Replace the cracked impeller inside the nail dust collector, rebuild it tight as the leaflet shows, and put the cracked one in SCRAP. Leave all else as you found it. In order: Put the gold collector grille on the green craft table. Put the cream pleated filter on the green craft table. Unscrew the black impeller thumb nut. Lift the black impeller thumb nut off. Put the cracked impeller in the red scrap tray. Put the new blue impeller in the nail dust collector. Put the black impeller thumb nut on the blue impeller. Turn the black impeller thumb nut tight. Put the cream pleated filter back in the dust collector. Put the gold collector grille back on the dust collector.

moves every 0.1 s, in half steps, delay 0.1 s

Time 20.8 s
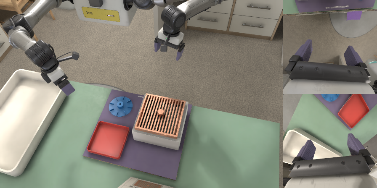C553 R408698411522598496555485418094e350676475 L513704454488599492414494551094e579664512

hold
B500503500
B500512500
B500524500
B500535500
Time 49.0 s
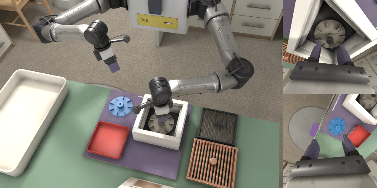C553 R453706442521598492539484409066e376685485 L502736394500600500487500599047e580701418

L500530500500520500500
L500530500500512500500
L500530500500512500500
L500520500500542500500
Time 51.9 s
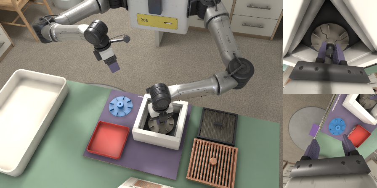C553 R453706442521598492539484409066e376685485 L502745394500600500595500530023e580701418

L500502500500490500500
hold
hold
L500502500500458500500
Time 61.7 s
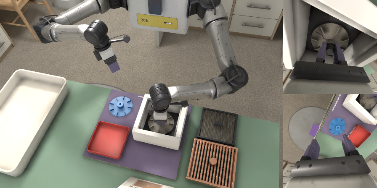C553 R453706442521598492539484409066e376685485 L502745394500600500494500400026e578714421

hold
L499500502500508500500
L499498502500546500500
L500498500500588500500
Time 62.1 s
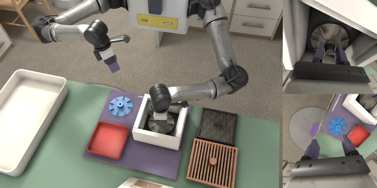C553 R453706442521598492539484409066e376685485 L502746394500600500491500400033e578714421

L501500498500606500500
L500502500500608500500
L500500500500610500500
L500500500500610500500
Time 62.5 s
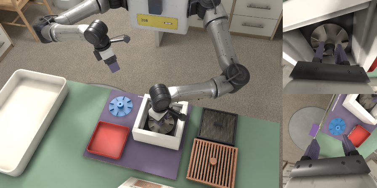C553 R453706442521598492539484409066e376685485 L502746394500600500427500432033e579711420

L500498500500610500500
L500498500500610500500
L500500500500610500500
L500500500500608500500
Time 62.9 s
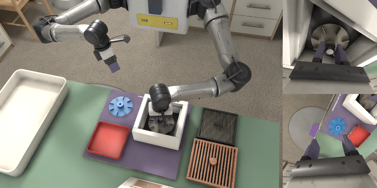C553 R453706442521598492539484409066e376685485 L502745394501600500400501510033e579708419

L500500500500608500500
L500500500500610500500
L500500500500610500500
L500500500502610501500
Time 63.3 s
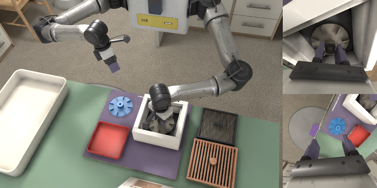C553 R453706442521598492539484409066e376685485 L502745394500600500440501580033e580705419

L500500500502610501500
L500500500500608500500
L500500500500610500500
L500500500500610500500
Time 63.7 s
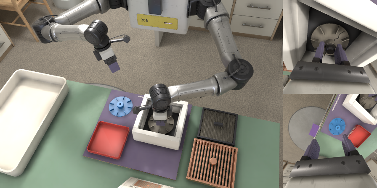C553 R453706442521598492539484409066e376685485 L502746394500600500520500598033e580703419

L502500501500608500500
L500500500500608500500
L500500500500610500500
L500500500500610500500
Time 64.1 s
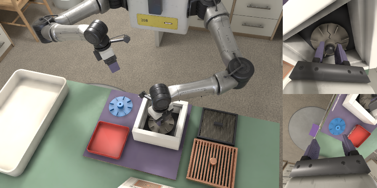C553 R453706442521598492539484409066e376685485 L502746394500600500586500551033e580700418

L500498500500610500500
L500500500500610500500
L500500500500610500500
L500500500500602500500
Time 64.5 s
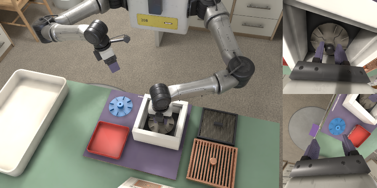C553 R453706442521598492539484409066e376685485 L502746394500600500595500470033e580699418

L500500500500562500500
L500500500500520500500
hold
L500500500500500500468
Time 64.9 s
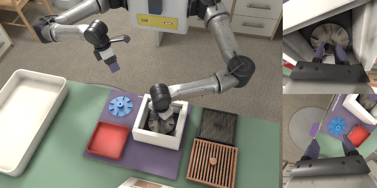C553 R453706442521598492539484409066e376685485 L502746394500600500570500429033e581698418

hold
hold
hold
hold
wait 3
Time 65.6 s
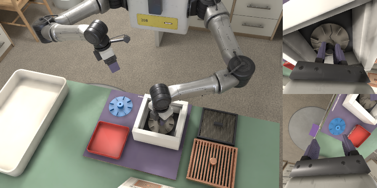C553 R453706442521598492539484409066e376685485 L502746394500600500570500428023e581698418

hold
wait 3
L501500498500454500500
L501500498500406500500
L501500498500390500500e500500500
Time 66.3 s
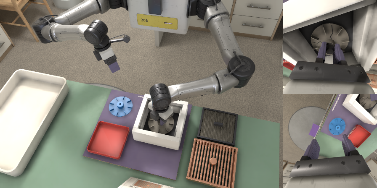C553 R453706442521598492539484409066e376685485 L502746394500600500579500439023e581698418

L501500498500390500500
L501500498500390500500
L501500498500390500500
L501500498500390500500
